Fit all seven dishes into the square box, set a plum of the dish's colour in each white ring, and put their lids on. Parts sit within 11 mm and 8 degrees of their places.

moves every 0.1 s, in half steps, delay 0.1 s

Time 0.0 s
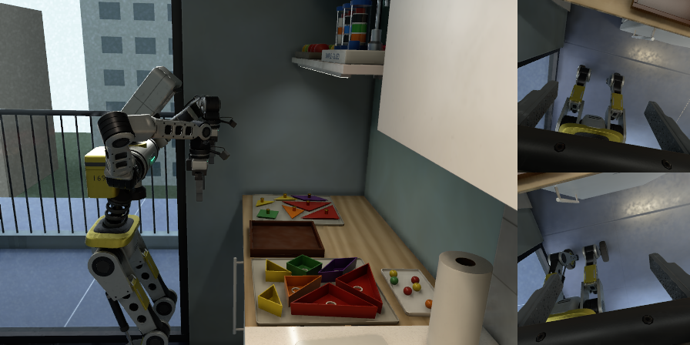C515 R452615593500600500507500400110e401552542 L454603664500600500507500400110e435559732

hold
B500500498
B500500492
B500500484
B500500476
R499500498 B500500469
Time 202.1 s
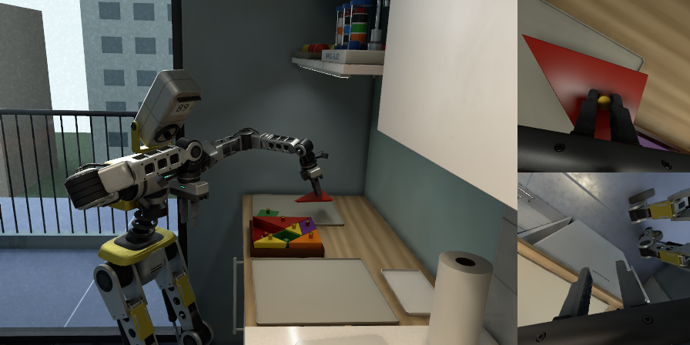C515 R451618538500600500421500561031e400577488 L562641676534593511531500405016e485591713

L420502424499476503500
L420502424498476501500
L420502424500474500500e524458467
L419502422501474502500
L419502422499476503500
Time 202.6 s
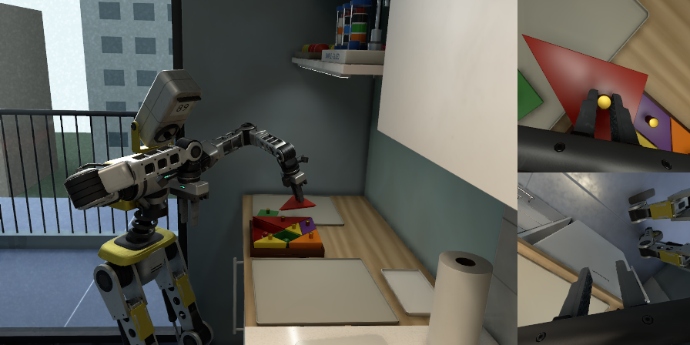C515 R451618538500600500421500561031e400577488 L541641655531593518552500415016e489583708

L419504422498476501500
L420506424500476500500
L420512424500474500500e535452409
L421518425500476500500e534462403
L433520436500480500500e527472407
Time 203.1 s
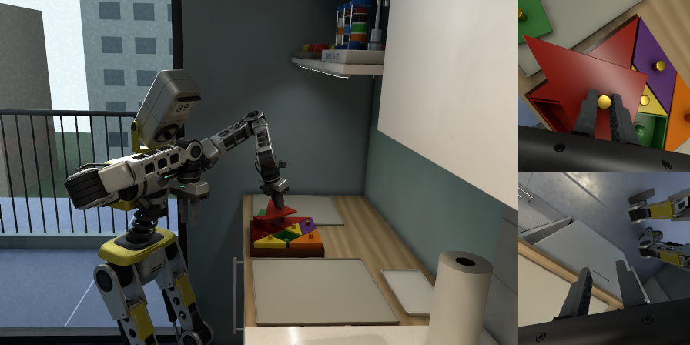C515 R451618538500600500421500561031e400577489 L519642635526593526571500429016e497568688

L448520451500484500500e519482425
L469514472
L489506491
hold
hold
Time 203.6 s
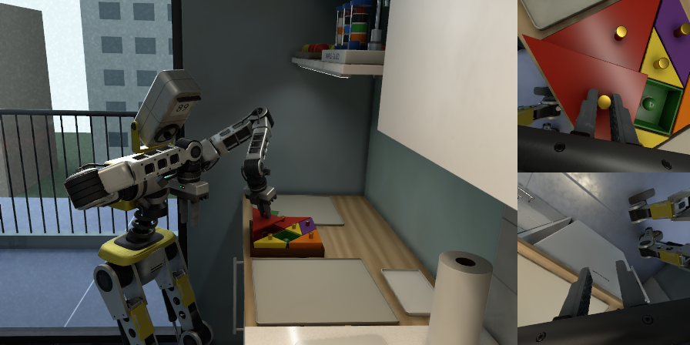C515 R451618537500600500421500561031e400577488 L508645624523593529578500438016e502563673

L502528499501498502500
L501556497503498501500
L501552497
L500534500500500500510
L498516501
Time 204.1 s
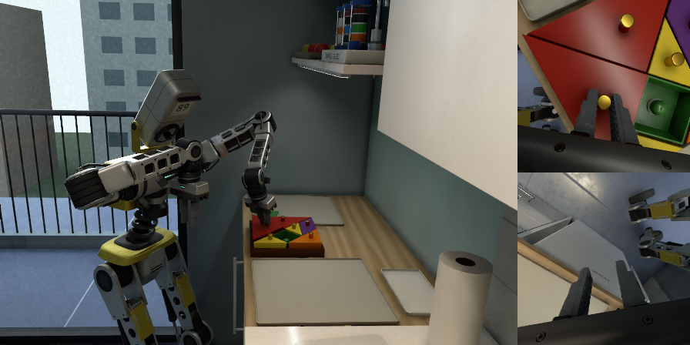C515 R451618537500600500421500561031e400577488 L508654624523592531579501438016e505566668

hold
hold
hold
L500472500
L502446506
L502446532495500503500e475496574
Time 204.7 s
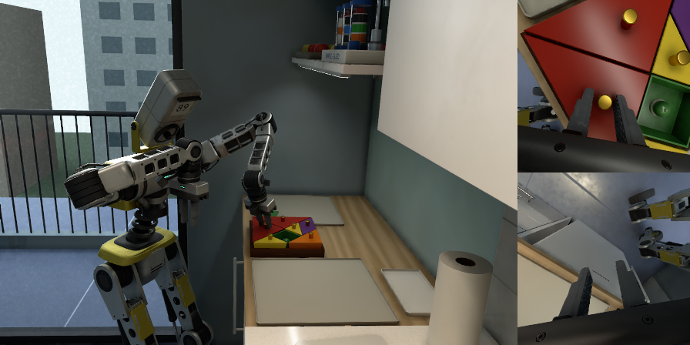C515 R451618538500600500421500561031e400577488 L508654624523592530579501438026e504566668

L504460564490502507500
L506478585488502511500
L506492592488502511503
L505500590489502509500
L505502586491502508500
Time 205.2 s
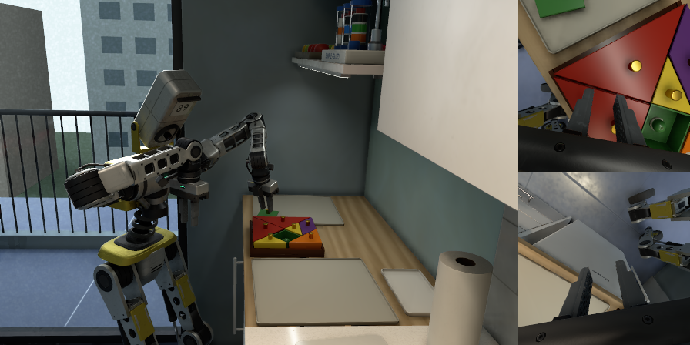C515 R451618538500600500421500561031e400577488 L509644641517596521578500437029e493574699

L504502582493504507500
L504506579493504507500e434658556
L506510580492502510500e430640535
L505518590492502510500e420602524
L505528593492502510500e415568523
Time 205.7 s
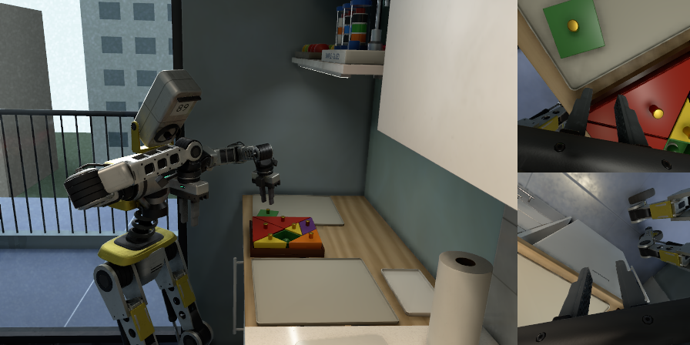C515 R451618538500600500421500561031e400577488 L511646663510599510576500434029e475612719

L503538592491502511500e416536522
L504542579491502508500e428512519
L504542560494500506500
L502534539496500505500
L502518518
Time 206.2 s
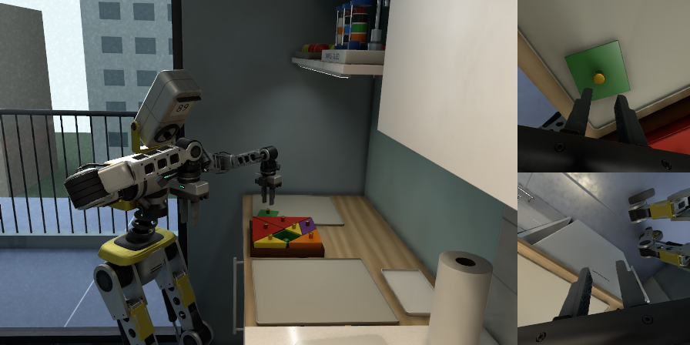C515 R451618538500600500421500561031e400577488 L511655684501600501574500433029e455623723

L501504504500500500500
hold
L500500500
L500508500
L501526502
